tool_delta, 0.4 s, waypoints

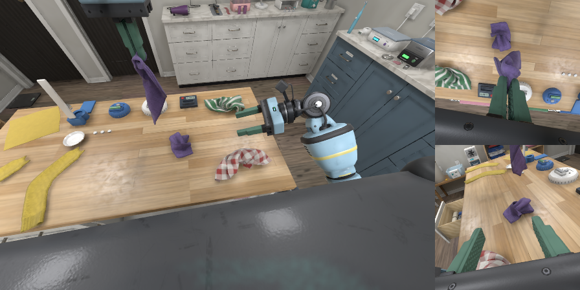R 73 362 340, -94 34 0, 1 2 100, 68. L -186 170 381, 0 100 1, -100 0 -5, 5. Base. Head -10 55. Camera 1379, 0 82 57, 100 0 0

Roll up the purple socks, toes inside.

R500500500 L498514490499500531495
